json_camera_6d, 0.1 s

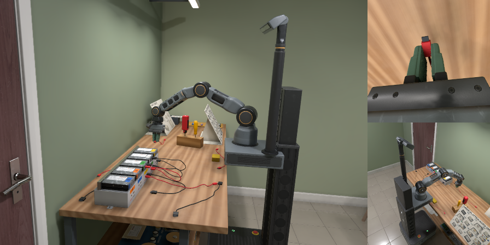R -185 115 1865, -8 100 4, -95 -9 29, 12. Base. Camera 598, 3 -98 -20
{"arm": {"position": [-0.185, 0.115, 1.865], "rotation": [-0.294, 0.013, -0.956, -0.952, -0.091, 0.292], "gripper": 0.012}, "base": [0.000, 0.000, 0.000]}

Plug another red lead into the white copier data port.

{"arm": {"position": [-0.169, 0.095, 1.822], "rotation": [-0.468, -0.007, -0.884, -0.876, -0.125, 0.465], "gripper": 0.000}, "base": [0.000, 0.000, 0.000]}
